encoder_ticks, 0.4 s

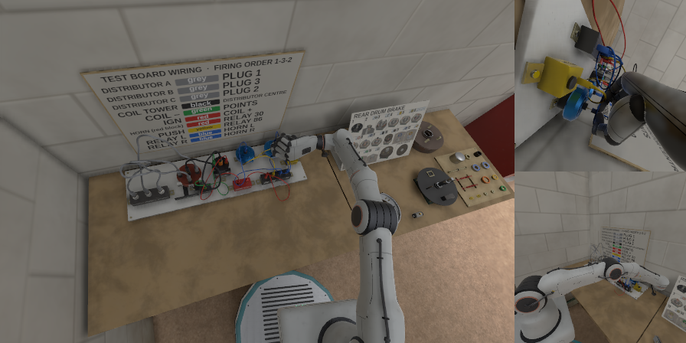R joints 12 75 44 -72 -106 13, 850 116 112, 67 68 -30, -71 70 -3, 0, tips 24 52 155, 26 77 157, 10 64 89, -14 61 79, -31 59 72. Torso joints 539. Base. Camera 279 346 989, 42 -14 -89, -9 -99 11
2180,2900,2553,1231,847,2197,0,24,52,155,26,77,157,10,64,89,-14,61,79,-31,59,72,539,0,0,2048

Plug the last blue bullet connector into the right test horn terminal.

2180,2889,2564,1224,850,2197,0,25,59,152,28,70,154,9,64,89,-14,61,79,-31,59,73,539,0,0,2048
